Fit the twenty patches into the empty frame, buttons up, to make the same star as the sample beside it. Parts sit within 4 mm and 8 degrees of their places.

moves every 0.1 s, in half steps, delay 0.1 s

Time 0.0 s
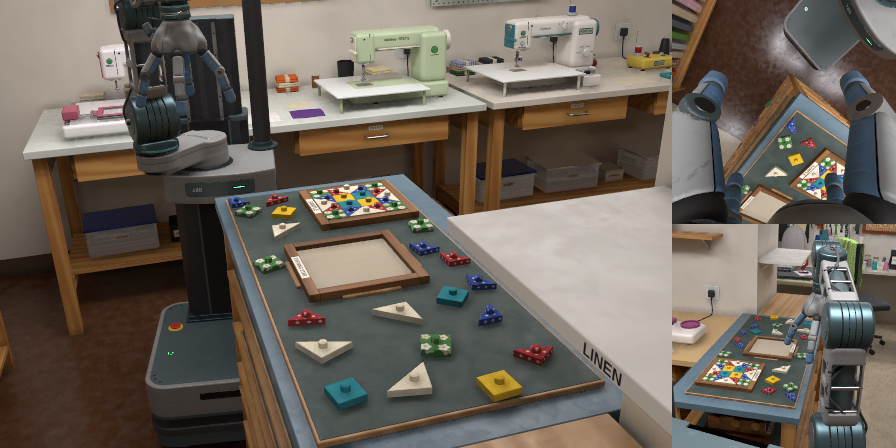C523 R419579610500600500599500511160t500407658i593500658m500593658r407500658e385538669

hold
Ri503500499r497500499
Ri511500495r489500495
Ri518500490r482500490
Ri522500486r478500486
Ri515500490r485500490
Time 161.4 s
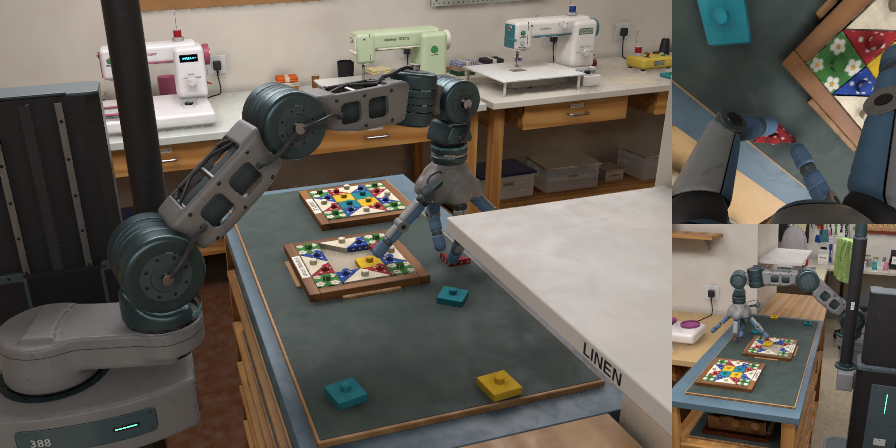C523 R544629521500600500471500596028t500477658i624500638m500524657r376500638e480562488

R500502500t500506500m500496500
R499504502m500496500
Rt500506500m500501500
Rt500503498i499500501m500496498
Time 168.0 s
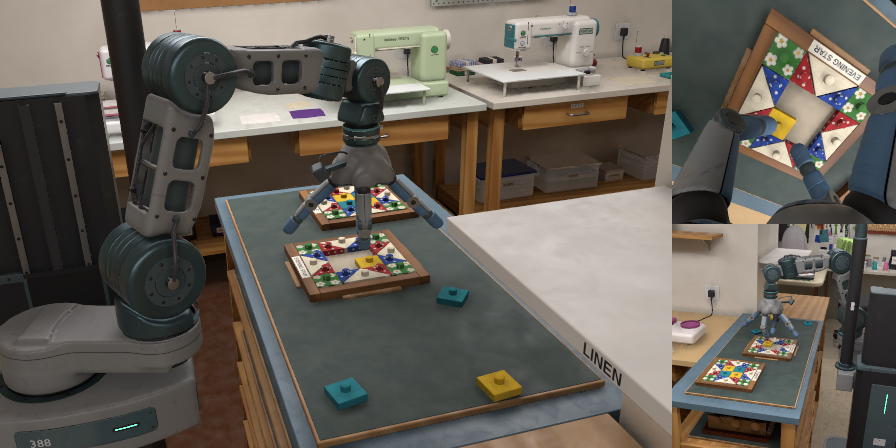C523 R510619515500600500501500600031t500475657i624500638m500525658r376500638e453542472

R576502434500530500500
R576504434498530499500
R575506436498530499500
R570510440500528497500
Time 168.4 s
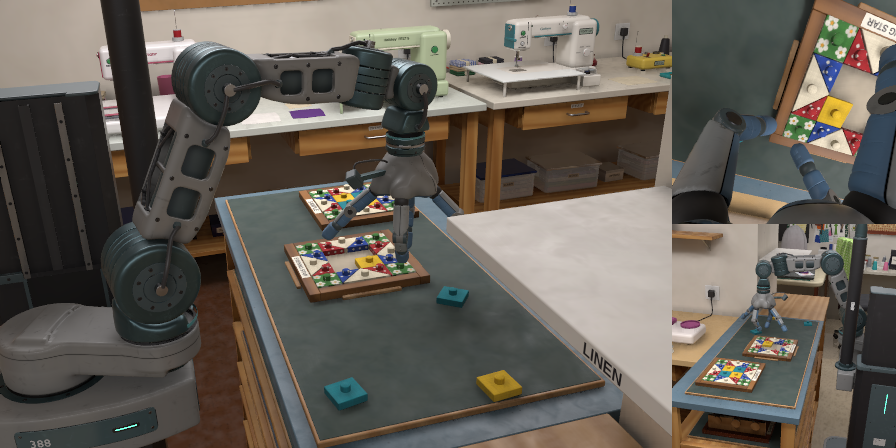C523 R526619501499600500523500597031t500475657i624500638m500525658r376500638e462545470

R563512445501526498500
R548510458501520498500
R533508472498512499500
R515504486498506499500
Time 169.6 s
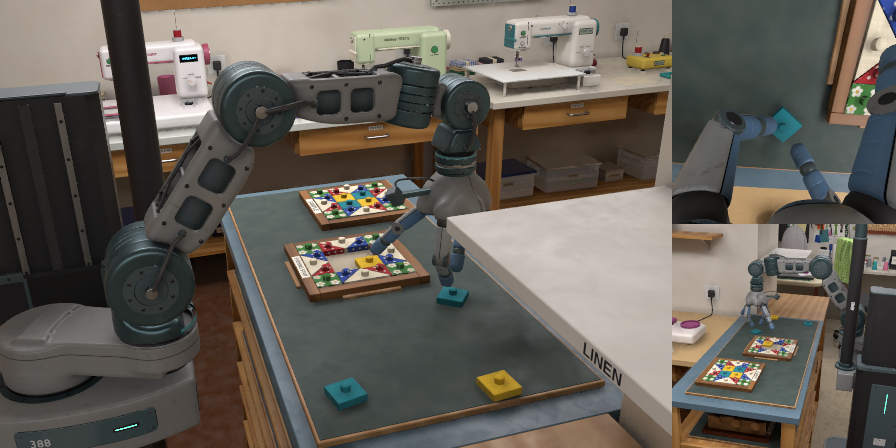C523 R541623488500600500543500590031t500475657i624500638m500525658r376500638e472551467

R498524499
R500520500
R500516500
R500512500
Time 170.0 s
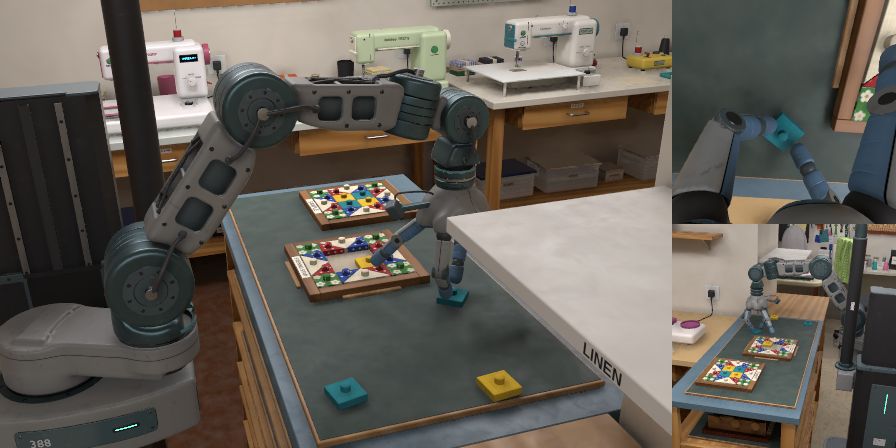C523 R541628488500600500543500590031t500475657i624500638m500525658r376500638e473551467

R499506502t500505500m500494500
R500504500
R500502500t500505500m500494500
R500504500t500505500m500494500
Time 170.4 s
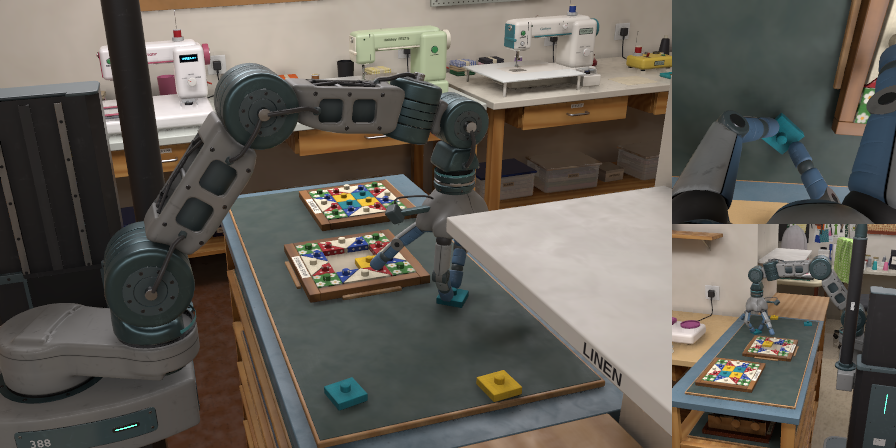C523 R541629488500600500542500591022t500479658i624500638m500520658r376500638e473551467

Rt500501500m500497500
Rt500504498i499500501m500495497r501500501
Rt500505497i496500504m500493496r504500504
R498506499500500500500i494500505r506500505
Ri493500505r506500506
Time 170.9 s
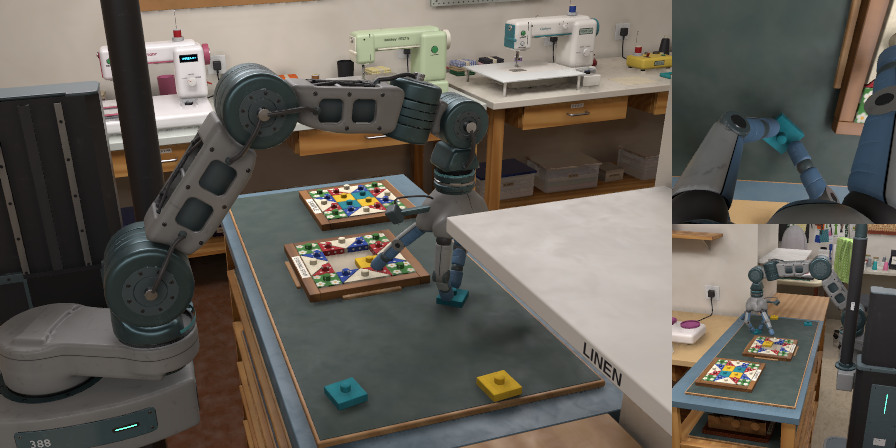C523 R541629488500600500542500591021t500479658i622500640m500520658r378500640e473551467

Ri493500505r506500505
R500500500i493500505r506500505
R500492500i496500503r503500502
R495478504500496500500i496500503
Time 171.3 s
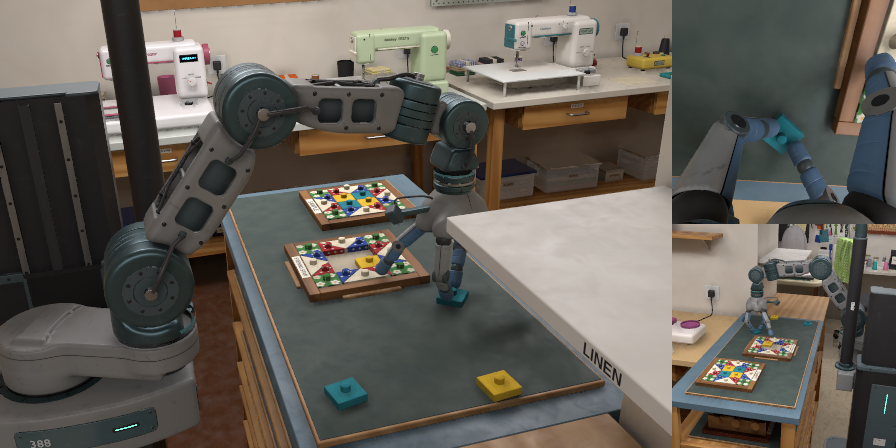C523 R541629488500600500542500591021t500479658i613500646m500520658r385500646e473551467

R485466514500492500500i496500503
R470460530500484500500i495500503
R456458549500474500500
R445464561500468500500
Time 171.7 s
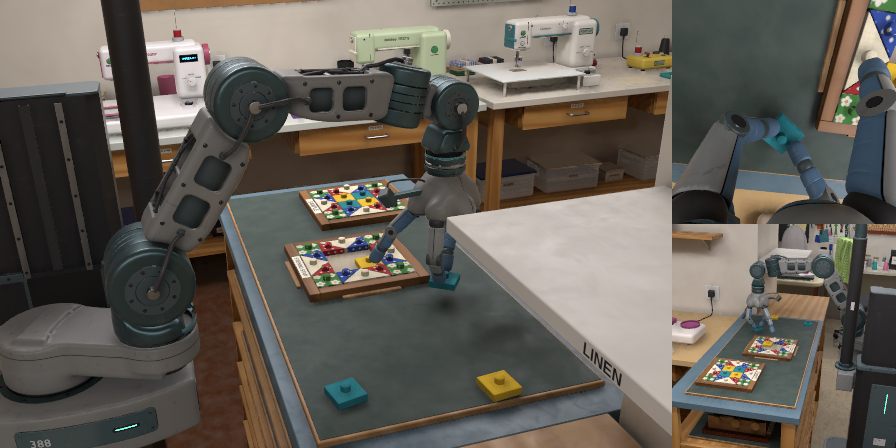C523 R537622492500600500535500594021t500479658i609500650m500520658r386500646e470549468

R440476565500466500500
R438488564499466502500
R438494564499464502500
R438500566502464501500
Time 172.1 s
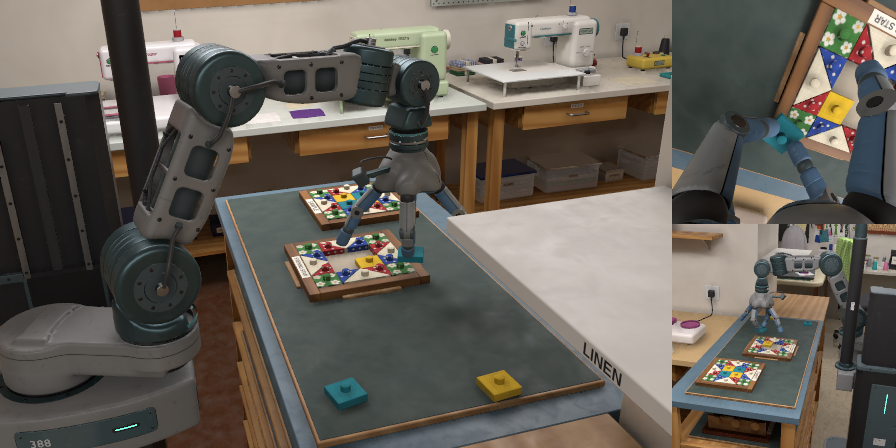C523 R524618506501600500510500599021t500479658i607500650m500520658r386500646e462545471

R438504566502466501500
R441506563500466500500
R445508561499468502500
R454510548500474500500
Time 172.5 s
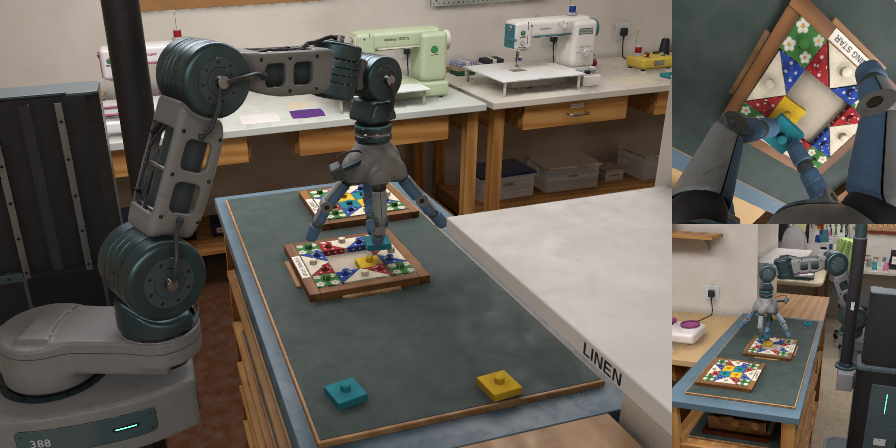C523 R512619519501600500485500599021t500479658i607500650m500520658r386500646e456543475

R468508533502482501500
R481504519502490501500
R491502508
hold
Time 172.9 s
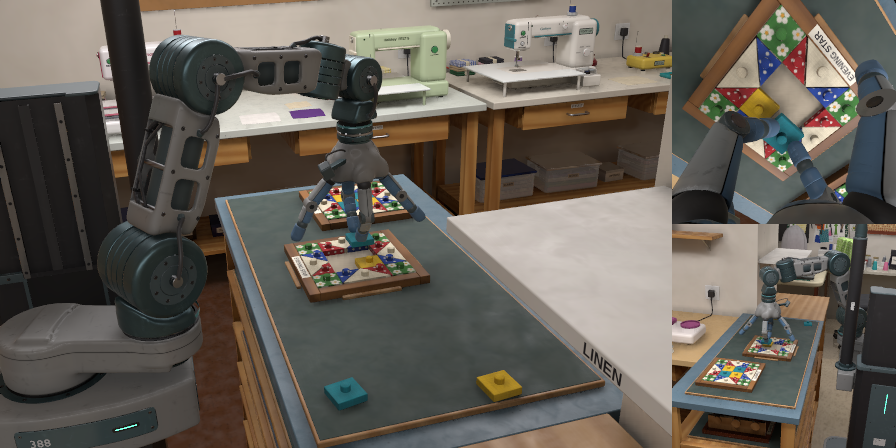C523 R506620526500600500474500597021t500479658i607500650m500520658r386500646e453543477

R500500500500500500500
R501500498
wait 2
R500504500
R500510500
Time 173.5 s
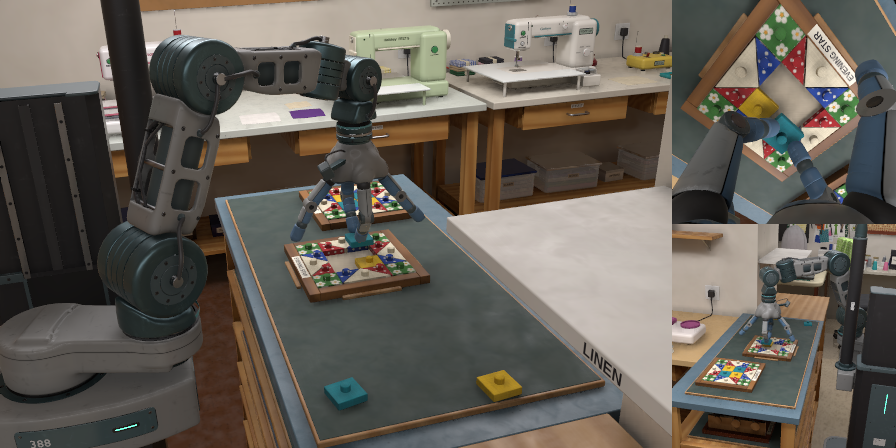C523 R506620526500600500474500596021t500479658i607500650m500520658r386500646e453543477

R500512500
R500512500
R500510500
R500510500
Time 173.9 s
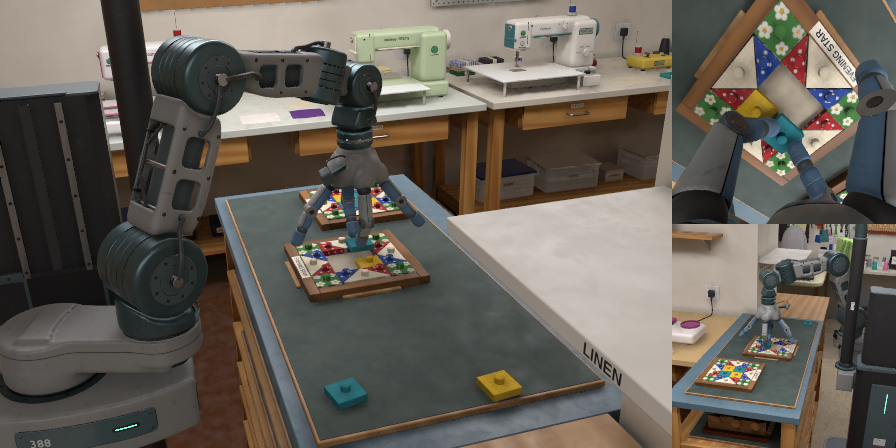C523 R506623526500600500474500596021t500479658i607500650m500520658r386500646e454543478

R500512500
R500512500
R500510500
R500508503
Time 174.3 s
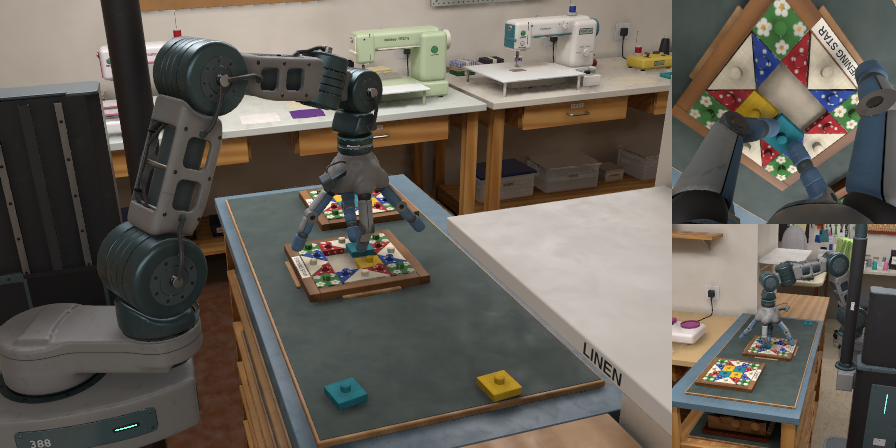C523 R506625526500600500474500596021t500479658i607500650m500520658r386500646e454543478

R502508504
R504506505
R504504505
R502502504
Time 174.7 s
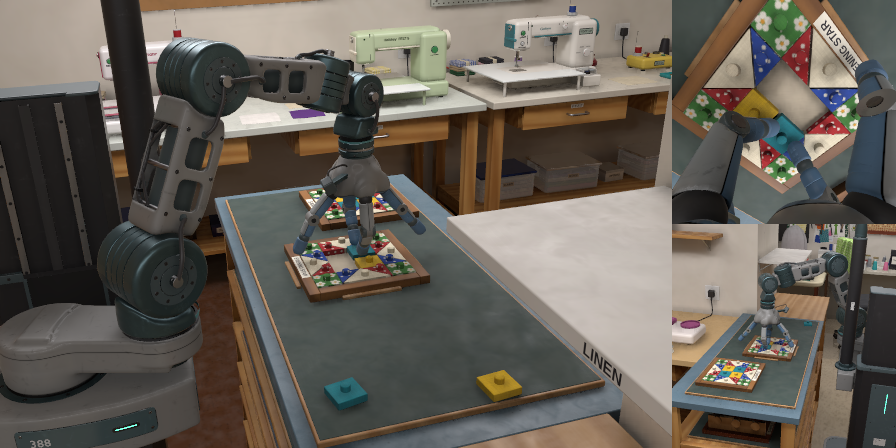C523 R506627527500600500474500596021t500479658i607500650m500520658r386500646e455544479

R502502501
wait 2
Rm500493497
Rt500503499i505500497m500496498r497500498
Rt500499499i512500492m500500499r494500495
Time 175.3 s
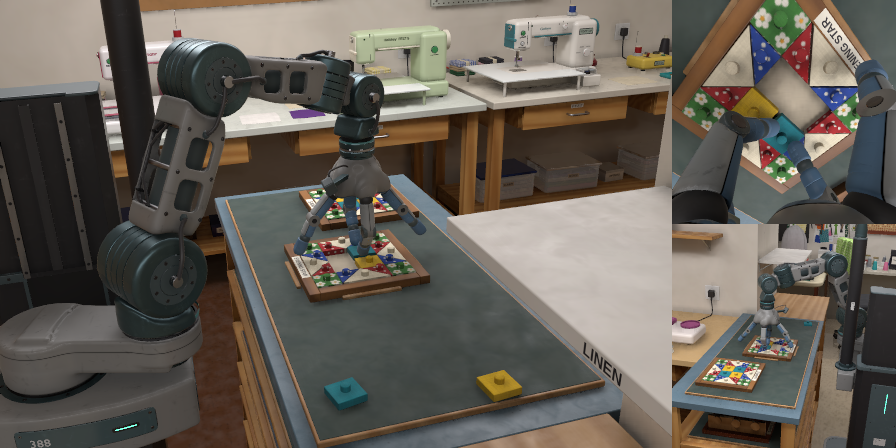C523 R506627527500600500473500596021t500479658i607500650m500520658r386500646e455544479

Rt500498500i513500491m500503500r491500492
Rt500497500i510500492m500504500r494500495
Ri508500494r495500496
Rt500499500m500502500
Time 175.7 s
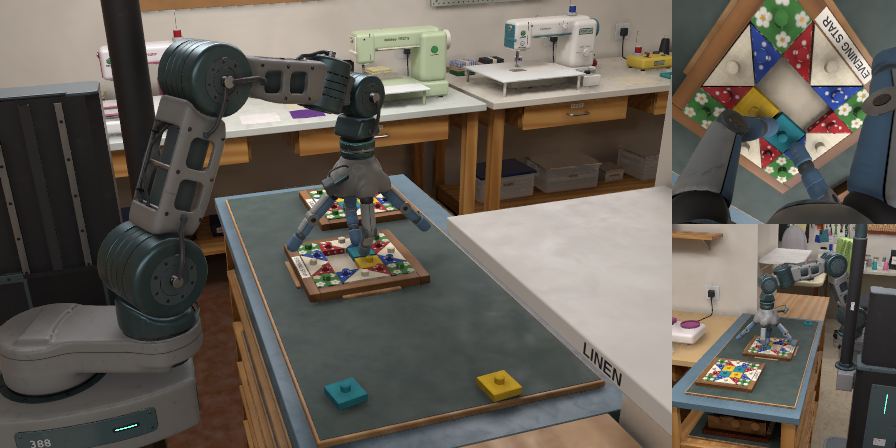C523 R507627527500600500474500596026t500477657i620500641m500522657r378500640e455544479

hold
hold
R500490500m500502501
R500482497
R506474485
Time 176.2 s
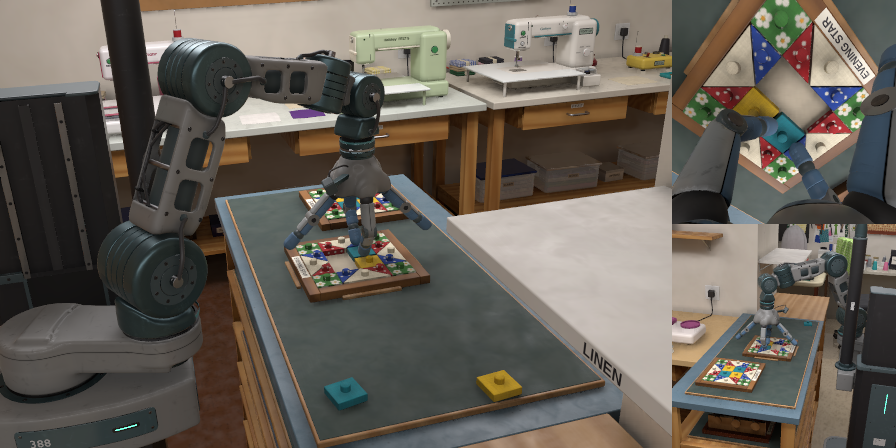C523 R507627527500600500474500596027t500477657i624500638m500523657r376500638e455544479

R514472468t500498500m500502500
R524472441500498500500
R532478419
R539484407500498500500
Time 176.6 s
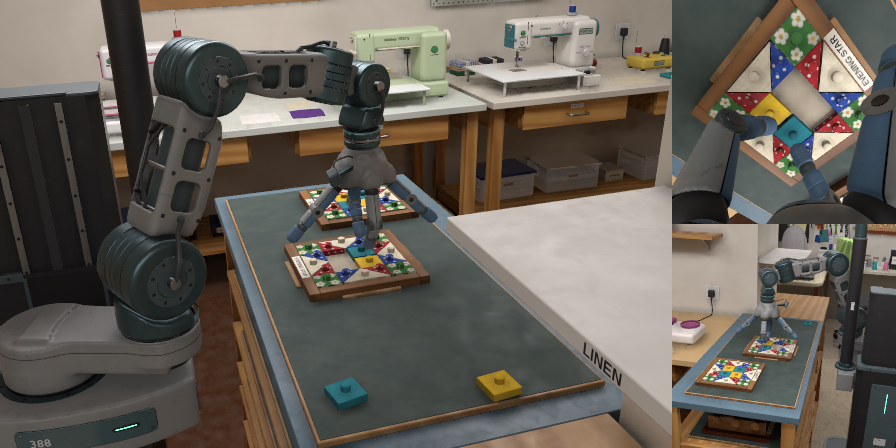C523 R509622523500600500473500596030t500476657i624500638m500524658r376500638e455543475

R541492404
R540496403499498502500
R541498401500496500500
R541500401
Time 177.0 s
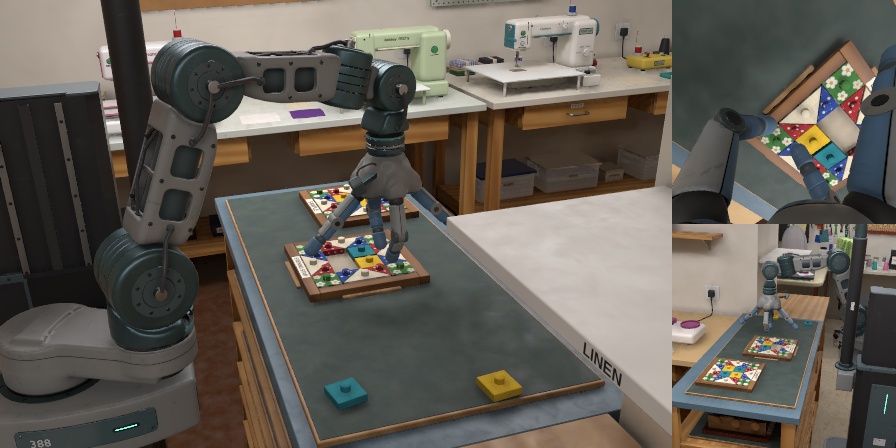C523 R518619501500600500472500596032t500475657i624500638m500525658r376500638e456543465

R540500403498498499500
R540500403498498499500
R541498404
R541500401500498500500
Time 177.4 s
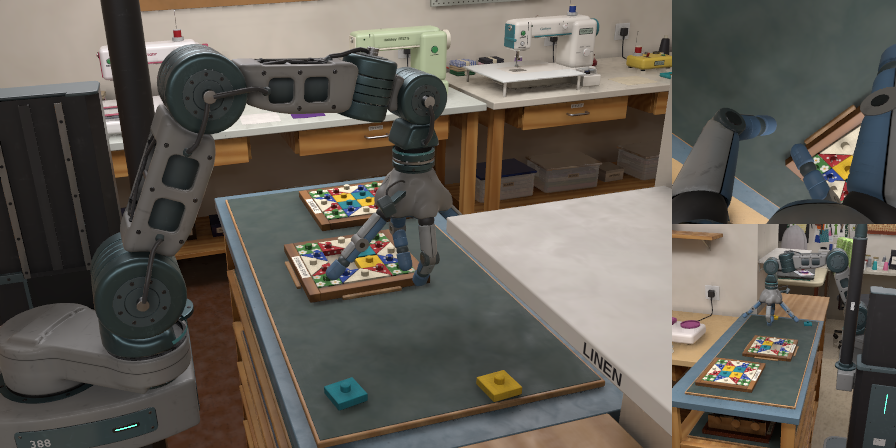C523 R526619480500600500469500595032t500475657i624500638m500525658r376500638e458544457

R541500401
R540500403500496500500
R541500404
R541502404498498499500
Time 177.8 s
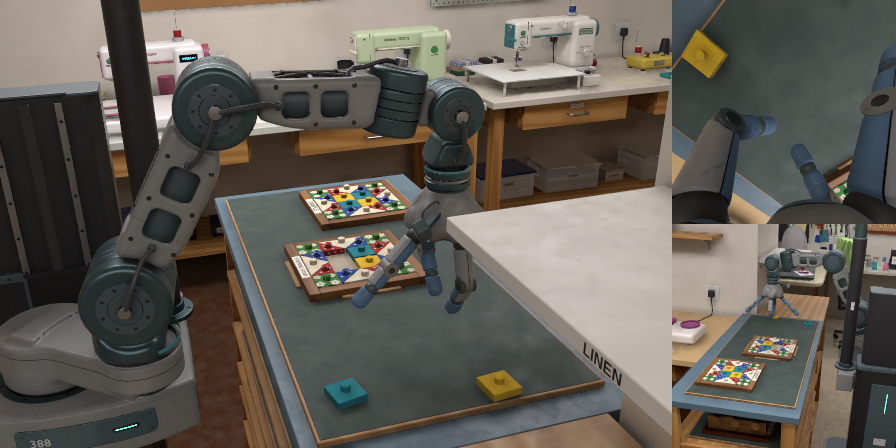C523 R535619460500600501467499595032t500475657i624500638m500525658r376500638e464547449

R541506404498498499500
R538510409
R535514416500498500500
R526512437
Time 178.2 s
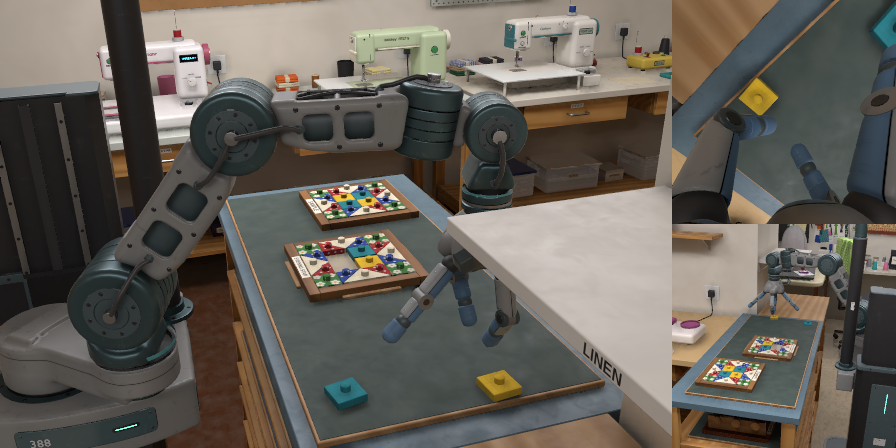C523 R542619442500600500466500594032t500475657i624500638m500525658r376500638e471552441

R515508459
R507502483
R502500494
hold
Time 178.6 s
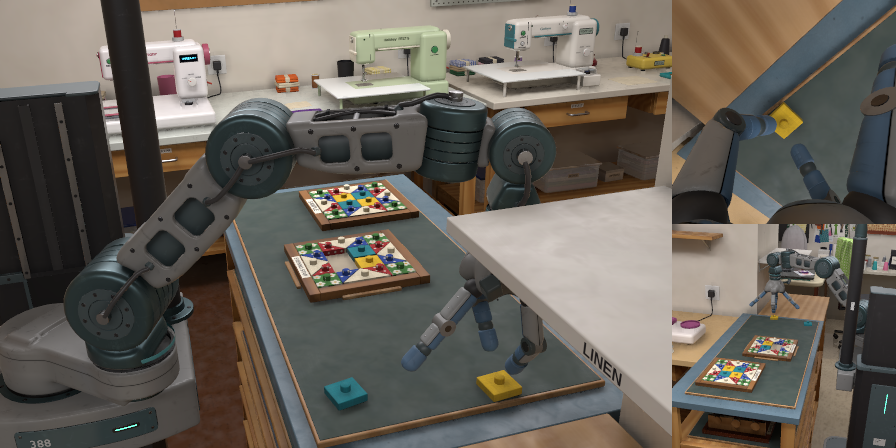C523 R547622430499600500465499594032t500475657i624500638m500525658r376500638e476557437

hold
hold
hold
R500510500
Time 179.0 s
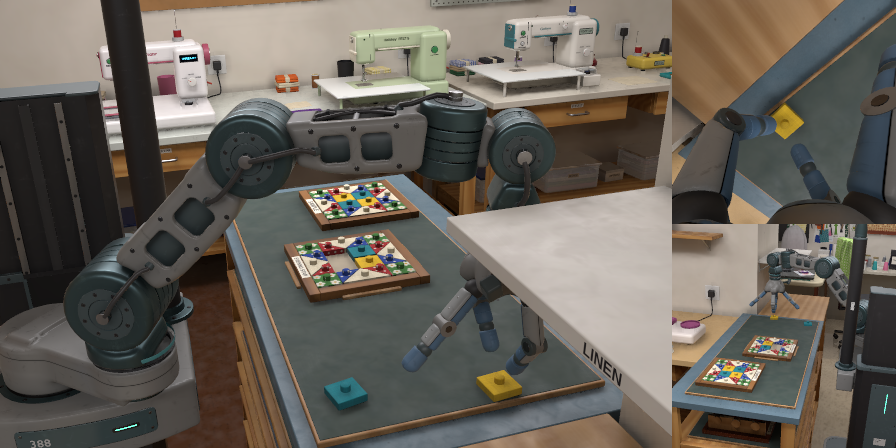C523 R547622430500600500465500594032t500475657i624500638m500525658r376500638e476557437

R498522499500498500500
R498526499
R498524499
R500520500
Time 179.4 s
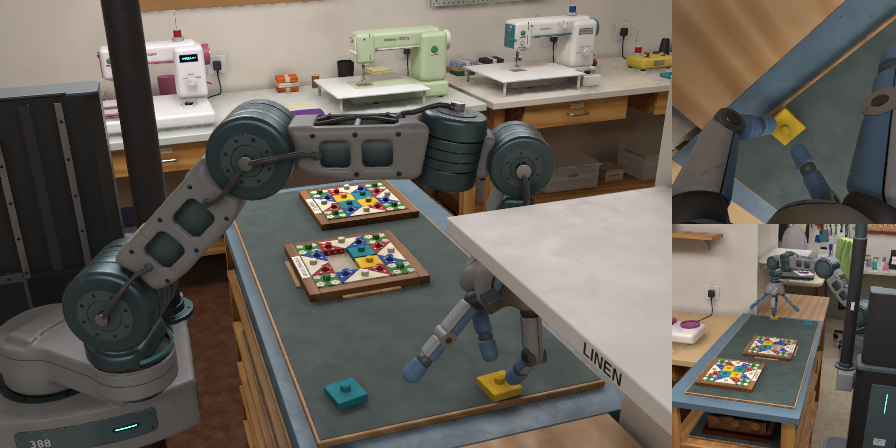C523 R547626430500600500464500593032t500475657i624500638m500525658r376500638e476557437

R500516500
R500510500
R500506500t500505500m500495500
R500504500
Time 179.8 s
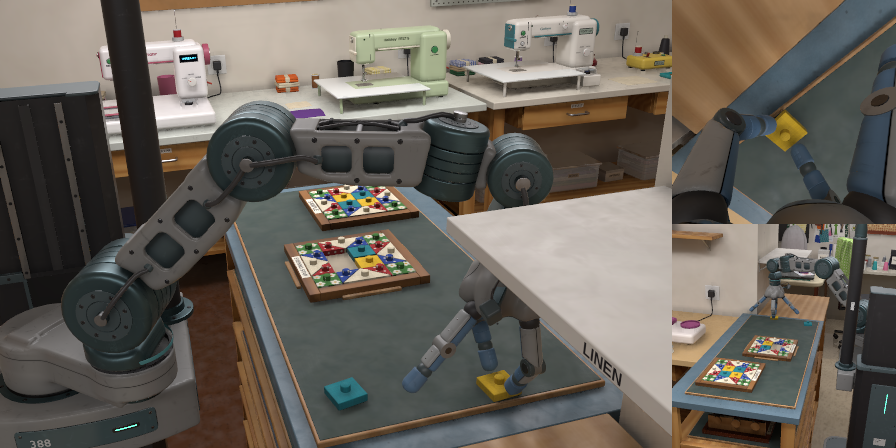C523 R547629430500600500464500593031t500475657i624500638m500525658r376500638e476557436

R498504499t500505500m500494500
Rt500505500m500494500
R500504500t500505500m500494500
Rt500502499m500497498
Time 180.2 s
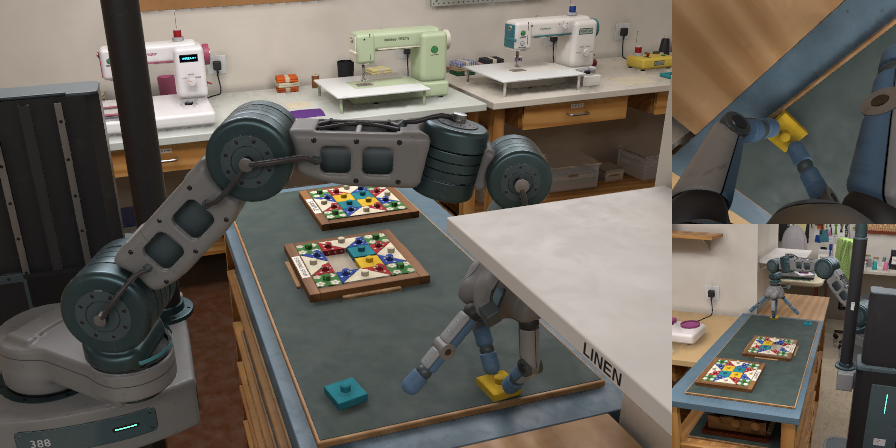C523 R547629430500600500464500593021t500480658i624500638m500520658r376500638e476557436

Rt500504497i497500503m500493496r503500502
Ri494500505r505500505
Ri493500506r507500506
Ri494500505r507500505
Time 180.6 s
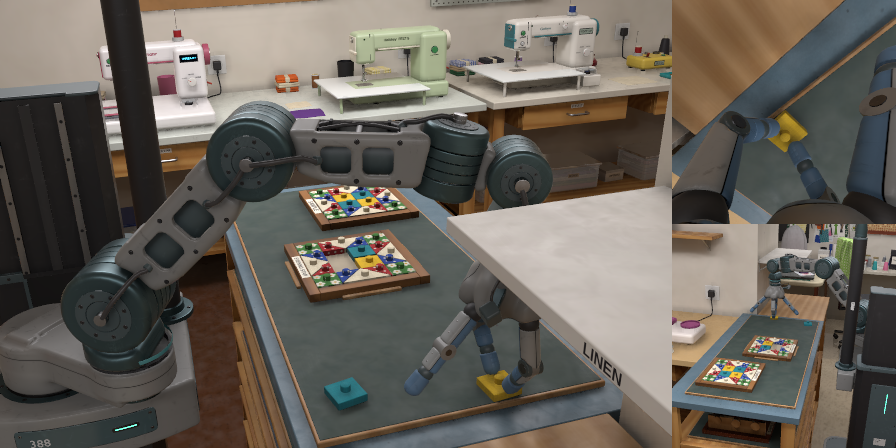C523 R547629430500600500464500593021t500480657i620500641m500520658r380500641e476557436

R500500500i493500505r506500505
R498490499i494500504r506500504
R495478506i495500504r506500504
R489466522i494500504r503500502
